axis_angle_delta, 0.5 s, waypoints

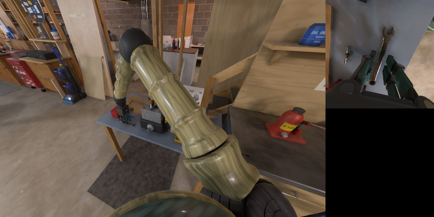R 853 -137 32, 1 0 -100, -59 81 -1, 28. Base. Head -32 38. Camera 123 -46 681, 67 -42 -62, -53 -85 0

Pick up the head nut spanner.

position: 0.1 -0.1 -1.5; rotation: 0.21 -0.96 -0.17 0.1
base: 0.0 0.0 0.0
head: 0.1 -0.1
